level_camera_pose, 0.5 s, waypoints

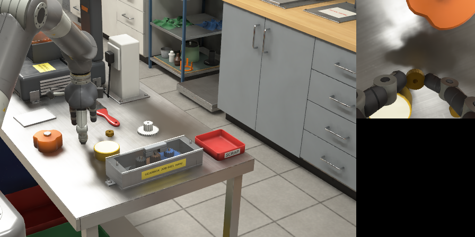R -273 863 1625, 0 100 -1, -12 1 99, 21, tips 0 -24 175, 30 98 176, 0 21 178, -30 107 171. Camera 919, 1 44 90, 100 -2 0
R432716656500600499488501599021t500500500i500500500m500500500r500500500

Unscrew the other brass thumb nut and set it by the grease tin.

R431724658500600500488500599007t500508498m500487496r500501500
